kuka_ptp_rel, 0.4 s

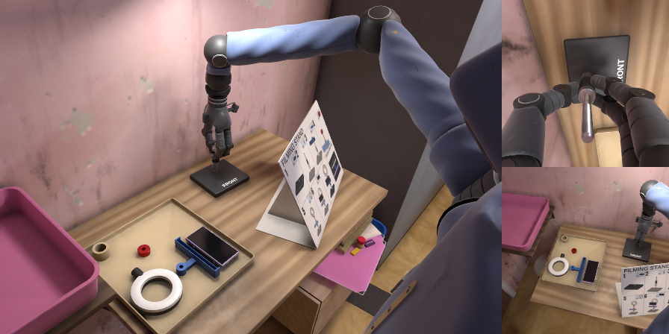R joints 111 39 -121 85 -73 17 -33, 874 -361 111, 1 0 -100, -97 22 -1, 13, tips 0 -19 177, 15 17 178, -15 16 177. Torso joints 617. Base. Camera 120 462 851, 48 -66 -58, -77 -63 8

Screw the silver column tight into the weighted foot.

PTP_REL {A1 -2.98, A2 0.87, A3 5.21, A4 -0.92, A5 -3.83, A6 -2.47, A7 40.99}
GRIP(0.0)
SET_torso({t1 1.4})
